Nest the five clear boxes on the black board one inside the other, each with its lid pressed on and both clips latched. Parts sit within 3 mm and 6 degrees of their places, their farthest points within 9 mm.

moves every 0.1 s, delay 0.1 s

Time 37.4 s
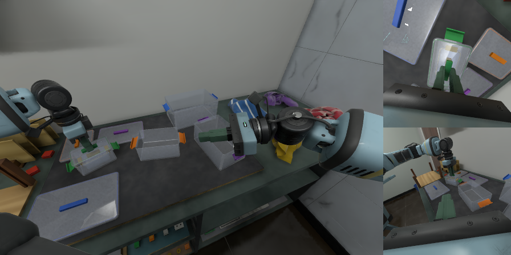C539 R508568321404526509509499600000e618550265 L407603339500600500435500576012e366545273

L501502500
L500505500
L500508500
L500509500
L500510500
L500510500
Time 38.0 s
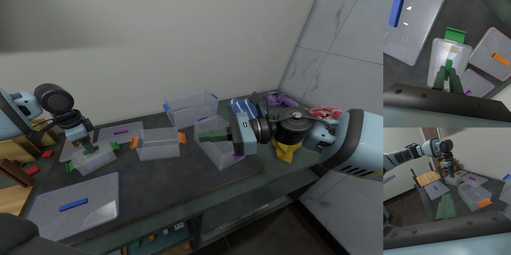C539 R508568321404526509509499600000e618550265 L407606339500600500435500576012e366546274

L500510500
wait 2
L500508500
L500506500
L500500500
L500491500
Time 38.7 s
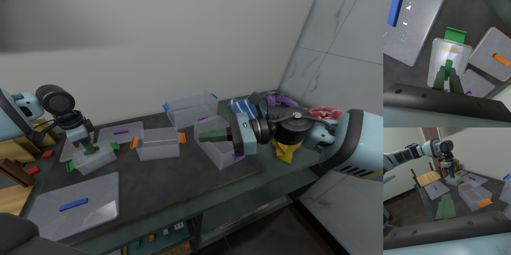C539 R508568321404525509509499600000e618550265 L407606339499600500435500576012e366546274

Re500500501 L504479499500498500500e501492501
L509470498500496500500
L518466498500493500500
L526467497500490500500
L534471496500487500500
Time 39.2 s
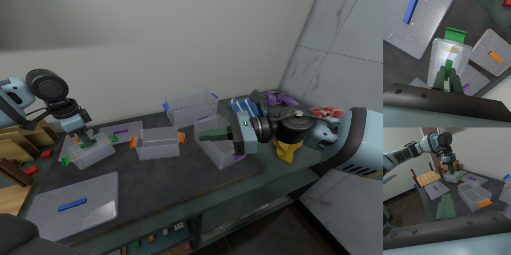C539 R508566321404526509509499600000e618549265 L412594338500600500430500571012e367541275

L539475496500484500500
R500501499 L542479495499482500500
R499502499 L543481495499482500500e519485521
R495504496500498500500 L543483495500482500500e522482521
R491507492500496500500 L543483496500482500500e524483521
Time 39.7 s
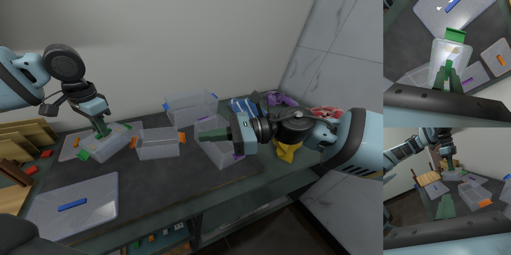C539 R507567320404526509509499600000e618549265 L433581336499600500412500547012e376535285

R486511489500495500500 L542483495500483500500e525484520
R481512486500494500500 L542483495500483499500e526483518
R477515485500494500500 L542483495500482499500
R475515486500494499500 L540484496500482500500
R478512489500495499500 L536485496500485500500
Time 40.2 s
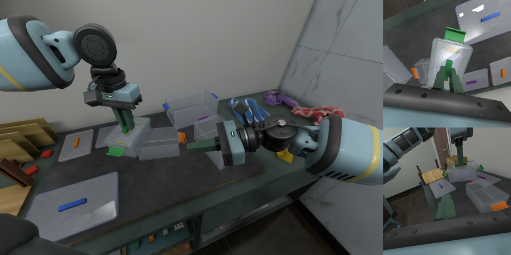C539 R499573314403526500499500600000e614553269 L457571334500600500401500515012e390525296

R482510492500497500500 L530488497500488500500
R488506495 L521492498500491500500
R492503498500499500500 L512495498500495499500
R496501500 L505497499500498499500
L501499500
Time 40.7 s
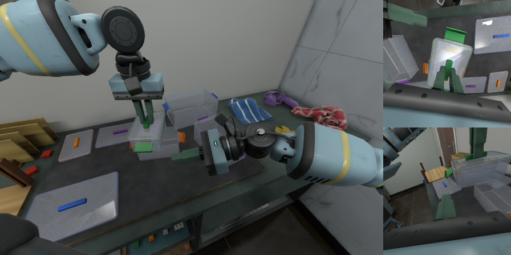C539 R490578310404526494494500600000e608556273 L471565332500600500400500494012e401520302

hold
hold
R484499500
R467499499
R460499498
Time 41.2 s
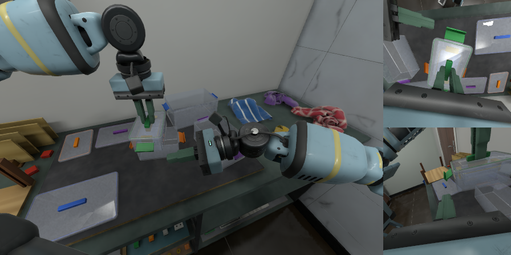C539 R485577310404526494493499600000e605556274 L472565332500600500400500494012e401520302

R464497499
R479489498
R494482496
R500479495
R501479495
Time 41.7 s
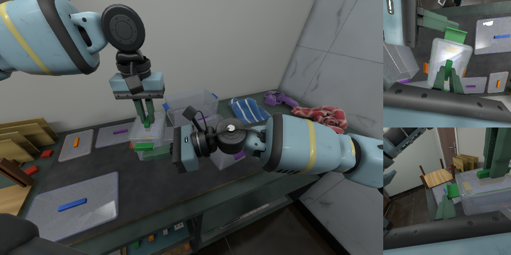C539 R473572308404526494494500600000e595552280 L472565332500600500400500494012e401520302

R500482501
R500485508
R499488515e493492503
R499492519
R500495515
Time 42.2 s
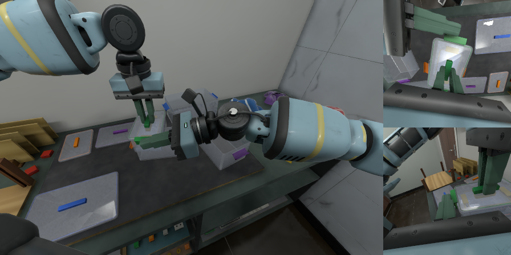C539 R472564311404527493493500600000e594545280 L471565333500600500400500494012e401520302

hold
hold
hold
hold
R500495514
R500493519
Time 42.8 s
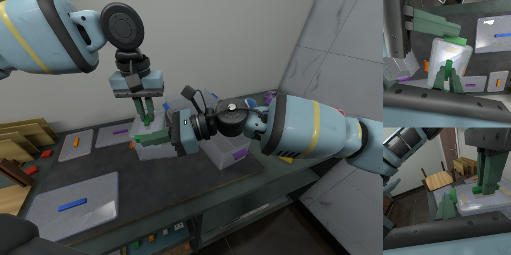C539 R472564312404527491491501600000e593545281 L471565334500600501400500493012e401520302

R500493518
R501494515
hold
hold
R501497508
R502498503
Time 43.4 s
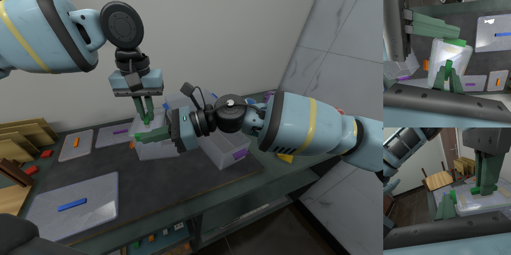C539 R472563314404527490490501599000e592545281 L471564335500600502400500493012e401520302

R505501495
R508504489
R519507489
R530510492
R533511503 L501500497
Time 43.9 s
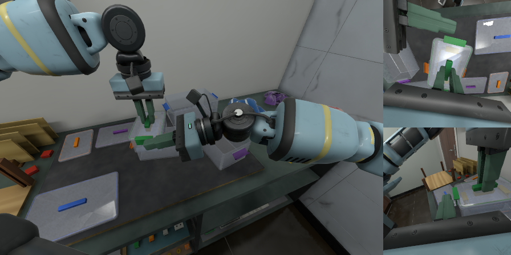C539 R477565310404526494494500600000e598546279 L472565332500600500400500494012e401520302

R528512515 L501500494
R515513530 L500499490
R503514541500500500500e481513510 L500499487
R497515545e472512514 L500500484
R496514546e468512514 L501500482
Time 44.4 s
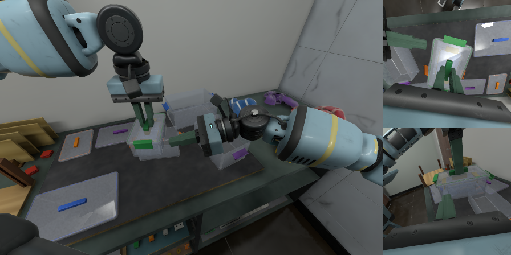C539 R488572321404526494494500600000e601553277 L472565328500600500400500494012e400520301

R494513542e465511514 L501500482
R489511536e463507513 L501499485
R477507521 L500499489e499495497
R467501506 L500499493
R468499499 L500500496
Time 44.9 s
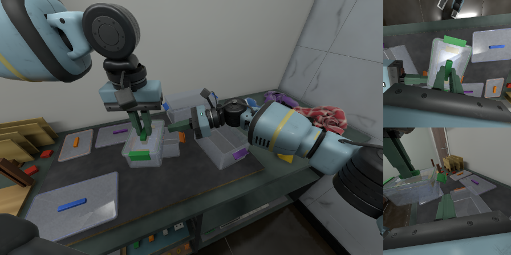C539 R482577341404526493493500600000e582558284 L472565319500600500400500494012e398518299

R476498498
R488490501
R496482504
R500479505
R499479504
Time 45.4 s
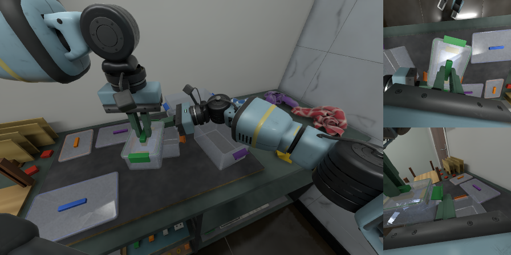C539 R471573342404526494494499600000e573556286 L473565319500600500400500494012e398518299

R500482499
R501485491
R502488485
R502491481
R500493480
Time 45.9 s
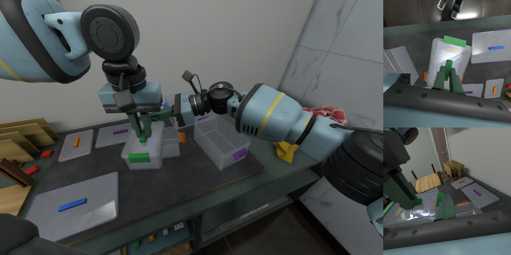C539 R471564339404526495494499600000e577550286 L473565318500600499400500494012e398518299

R499492480
R498494483
R497496486
hold
hold
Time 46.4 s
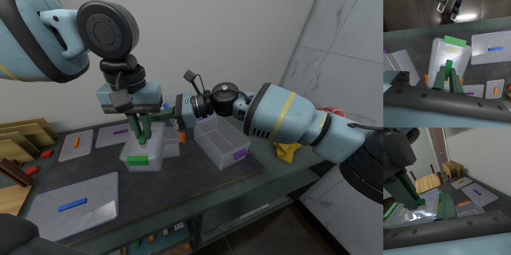C539 R472563336404527498498498600000e582549285 L473565316501600498400501496012e398518299

R497497489
R497498493
R498499500
R501501506
R509502512 L498502505501498501500
R520504515
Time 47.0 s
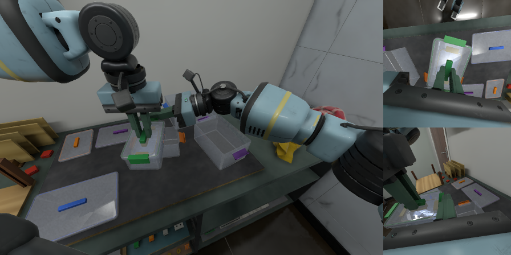C539 R472563338404526496495499600000e579550285 L473565318501600500400501495012e398518299

R531505514500500500500e510501498
R540505511500501500500
R547504511500503500500
R549504512500504500500 L500500501500502500500
R549502515500506500500 L500501504500505500500
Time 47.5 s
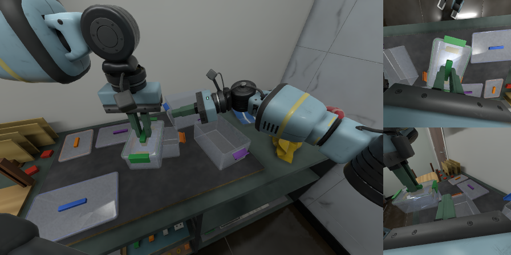C539 R490565345404526497497499600000e587551283 L472565319500600500400500494012e398518299

R548501517500508500500 L499503507500508500500
R548500516500509500500 L499505510500512500500
R548500515500509500500e525496487 L499506513500515501500
R549500514500509500500 L499506515500517501500
R550500513500509500500 L498507516500518500500
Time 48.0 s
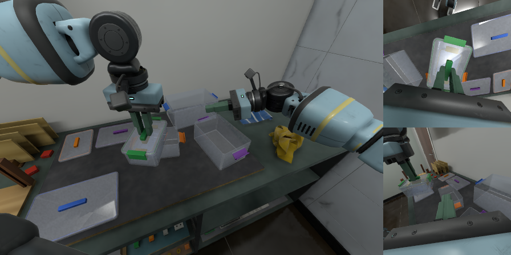C539 R517566354404526511511499599000e601552277 L472568323499600500401499512012e399521300

R551500511500510500500 L498507516500519500500
R551500509500510500500 L498507516500519500500
R550500506500509500500 L498507516500519500500e503504503
R550500504500509500500 L498507516499519501500e503504503
R546500503500508500500 L498507516500519501500e505504504
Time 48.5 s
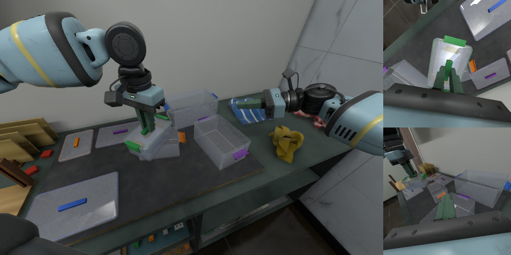C539 R545565359408526528529499596000e614552269 L471572332499600499411499546012e400525303

R539500503499507500500 L499507516500518500500
R527500502500505500500 L498507516500518500500
R517501501500503500500 L498507516500519500500
R507500500500502500500 L498507516500519500500
L498507516500519500500
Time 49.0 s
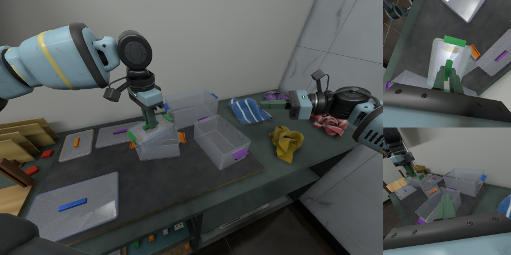C539 R564566361411526539540499592000e620552263 L469576341498600499434499575012e403528305

R500500500 L498507516500519501500
L498507516500518501500e506502503
L498508516500518500500e506501503
L499507515500518500500
L499506513500515500500
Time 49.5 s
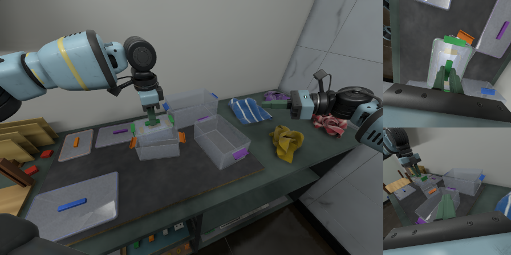C539 R564565361412526540541499591000e621552262 L468580350497600499464500593012e406530307

L499506510500512500500
L499504507500508500500
L499502504500504500500
L500501501500502500500
L500500500
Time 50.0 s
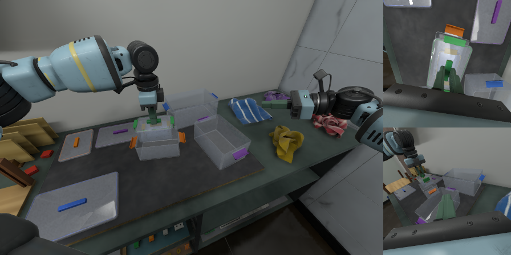C539 R564565361412526540541499591000e621552262 L467583355497600499483500599012e408532308

hold
hold
L500504500
L500510500
L500519499
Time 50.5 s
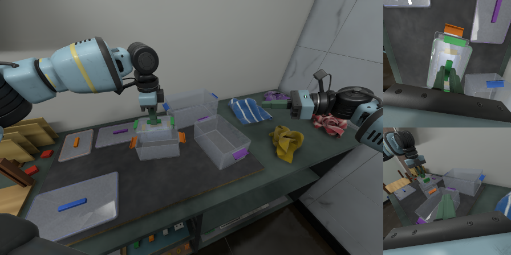C539 R564565361412526540541499591000e621552262 L467585355497600499484500599012e408533308

L500527500
L500534500
L500534500e499512501
L500526500
L500516500
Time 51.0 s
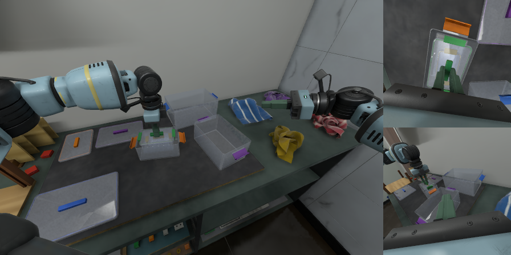C539 R564565361412526540541499591000e621552262 L467601355497600499484500599012e407539309

L500510499
L500506500
hold
hold
R497501498 L500497500
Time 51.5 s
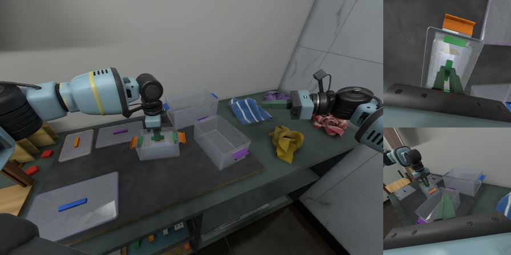C539 R564566361412526540541499591000e621552262 L467605355496600500484500599012e407542309

R494502495500501500500 L500492500500501500500
R488505488500503500500 L500482500
R481507482500505500500e516498482 L500473499
R473509475500506500500 L500463499
R468511470500507500500e511499488 L501456498500499500500e502479498
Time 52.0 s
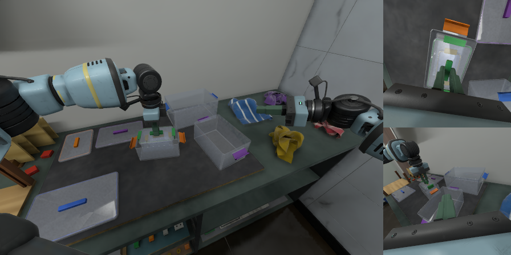C539 R557568355414526545546499589000e625552257 L467596354496600500485500599012e407539309

R465513468500508500500e513494482 L505459492500497500500e504479497
R464513468500508500500 L509467485500495500500e502482497
R463515468499508500500 L514479475500493501500
R462511469500509500500 L519485467500491500500
R461514469500509500500 L522495460499489500500
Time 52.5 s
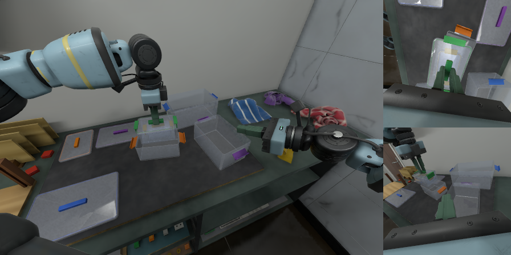C539 R538576337422526557559500581000e631547250 L473578346496600500476499597012e408529308

R462513470500508500500 L523499459500487500500
R462515471500509500500 L522505461500488500500
R463515473500510500500 L519511467499490499500
R462516474500510500500 L514520476499493499500e506504503
R462516475500510500500 L509527485500495500500e505506503
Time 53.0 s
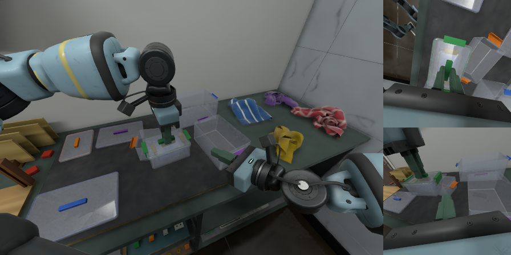C539 R517584321433526570572500569000e620534261 L485581326497600499456500590012e410528309

R461516476500510500500 L504534493e502514504
R461515476500510500500 L501537498e500517504
R461516477500511500500 L499535501e501517503
R462516479500511500500 L500530501e499513502
R467513484500509500500 L500520500
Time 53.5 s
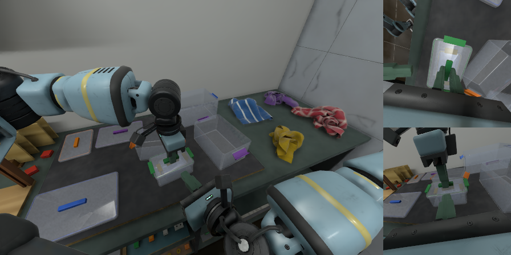C539 R495593307448526581584500554000e594543280 L486599323497600499453500589012e412535310

R474510490500507500500 L500512500
R479507503500504500500 L500509499
R481504517500502500500 L500507500
R482503525 L500506500
R483502528 L500506500
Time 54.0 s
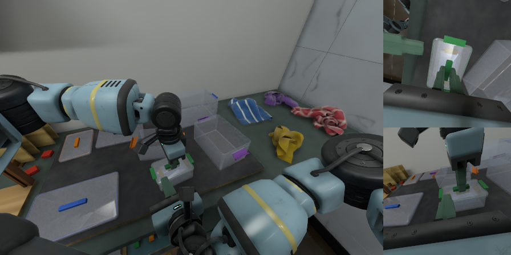C539 R482598308455526586589500546000e573553286 L486606323497600499454499589012e412539311

R487502524
R491502518
R495501510
hold
hold
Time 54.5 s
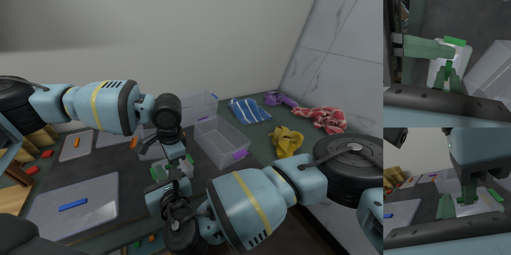C539 R476599318455526586589500546000e569554287 L486606323497600499454500589012e412539311

hold
R501504500
R501508501
R501510501
R500509500
R496506498
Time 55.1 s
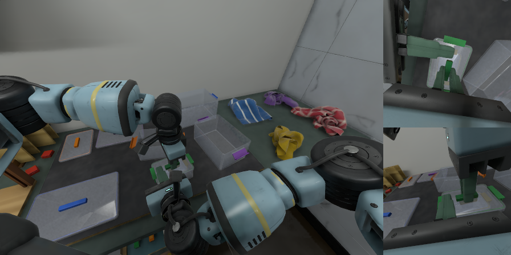C539 R476601318455526586589500546000e569556287 L486606323497600499454500589012e412539311

R491503495
R490503495
R489503494
R487503492
R486503491 L502504502
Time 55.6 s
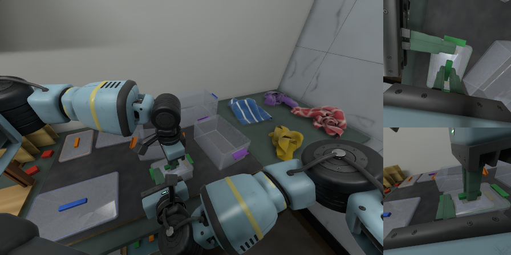C539 R474602317457525587589499545000e566557287 L486606323497600499454500589012e412539311

R488504492
hold
hold
R492506494498496500530
hold
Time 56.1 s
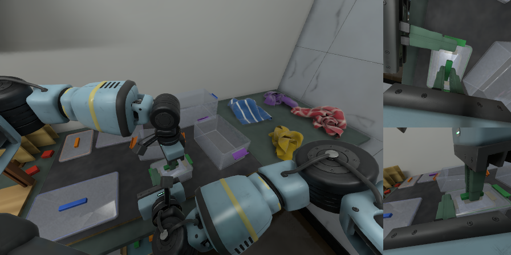C539 R473601317458524588590499544000e564558287 L485606323497600499454500589012e411539311

hold
R487506491
R492504498498499500500
R489503495
R487503493 L501504501500500499500
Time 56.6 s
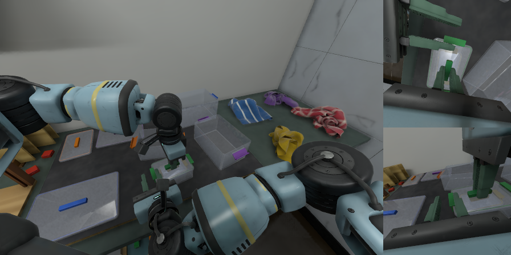C539 R470602315456525586589499546031e562559287 L486606323496600499454499589012e413539312

R484503491
R485503491
hold
hold
R485502490
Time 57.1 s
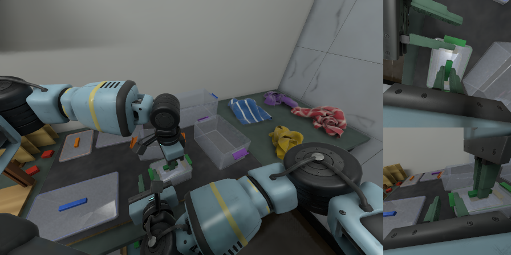C539 R468602314459525588590497543032e559559287 L485606323496600498455500589012e411539311

R482501489
R482501488
hold
hold
hold
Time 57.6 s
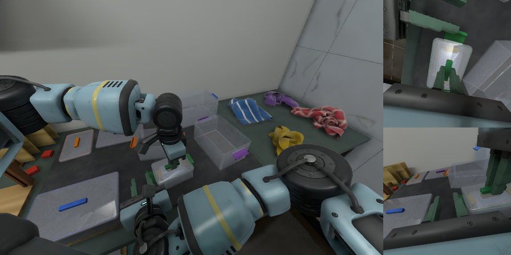C539 R463602311456526586589499546030e556560286 L486606323496600498454500589012e413539311

hold
R500500501
hold
R500500502
hold
hold
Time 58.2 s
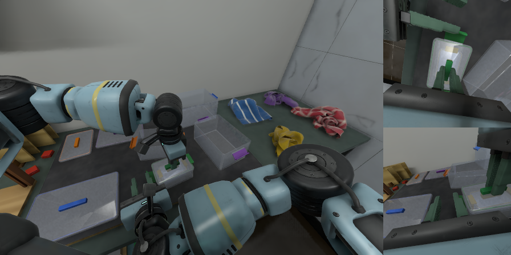C539 R463602311455526585589500547030e556560286 L486606323496600498454500589012e413539311

hold
R500500500500500500470
R499500501
R498503501
R499509502
R501517502
R503520502
